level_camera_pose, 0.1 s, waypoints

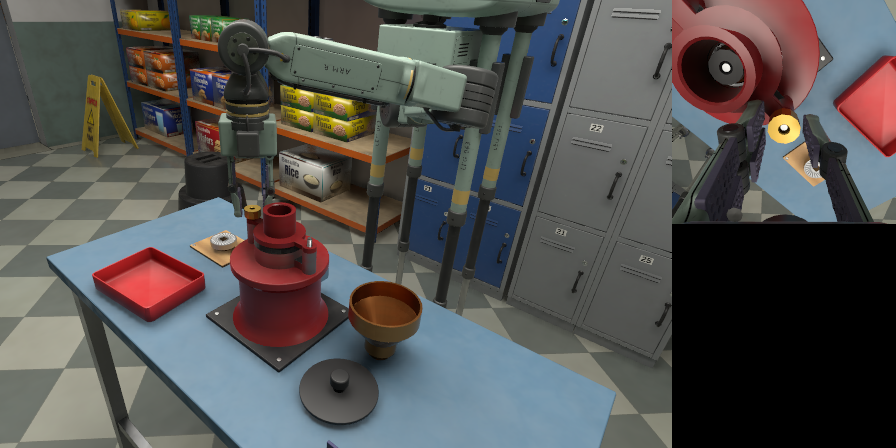R -126 312 640, 0 100 0, -99 0 -15, 34. Camera 512, 2 47 88, 100 -5 0
R469578410500600500401500485034

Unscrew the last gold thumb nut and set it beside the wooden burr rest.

R469578410500600500404500528034
